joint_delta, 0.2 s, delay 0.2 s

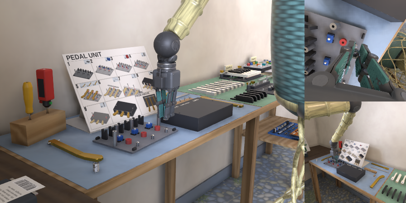R joints 106 28 39 116 -95 -45 -11, 606 -111 82, 0 0 -100, -100 -7 0, 14. Torso joints 804. Camera -124 826 432, 62 -74 -26, -76 -65 0

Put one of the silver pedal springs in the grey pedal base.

R481496495490477512512497
